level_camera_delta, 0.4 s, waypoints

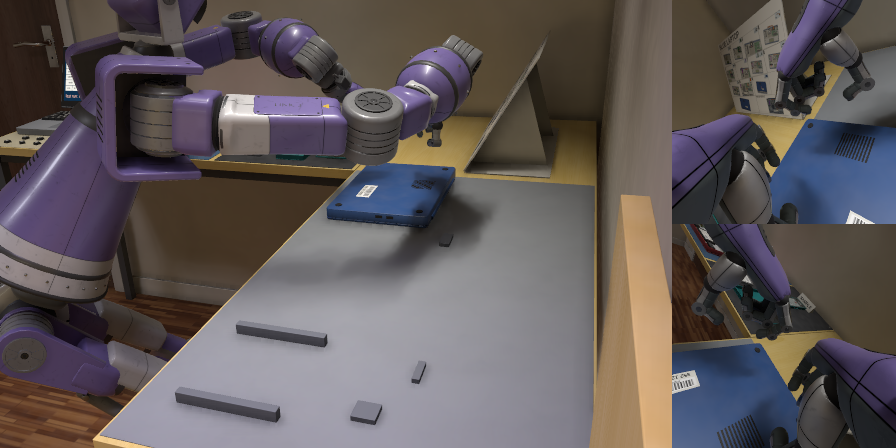R 166 401 1338, -2 100 7, -26 -7 96, 28, tips 16 17 107, 16 76 108, 6 44 75, -10 40 66. L 54 401 1377, 6 100 4, -81 8 -58, 28, tips 16 -17 107, 16 -76 108, 6 -44 74, -10 -40 66. Base. Camera 514, -2 39 92, 100 5 0

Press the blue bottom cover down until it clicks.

done
